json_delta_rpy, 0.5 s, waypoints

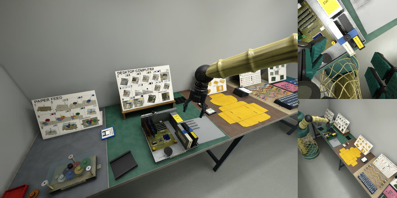R 576 -361 292, -1 0 -100, -66 -75 0, 80. Base. Head -10 35. Camera 137 -16 726, 81 -14 -57, -17 -98 0

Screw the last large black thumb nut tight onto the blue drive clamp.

{"done": true}
